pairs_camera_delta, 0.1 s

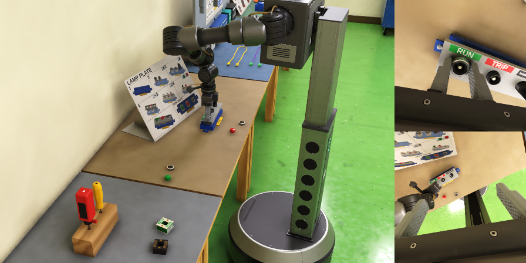R 53 -567 2210, 0 86 52, 53 -44 72, 110. L 50 -78 2248, 1 86 51, 15 -51 85, 29. Base. Camera 1166, 0 -85 -52

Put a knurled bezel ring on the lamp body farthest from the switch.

R: position x=+0 y=+0 z=+0 | L: position x=+0 y=+1 z=+1 rotation rx=+0.1 ry=+0.0 rz=+0.1 grip=-28 | base forward=+0 left=+0 turn_left=+0.0
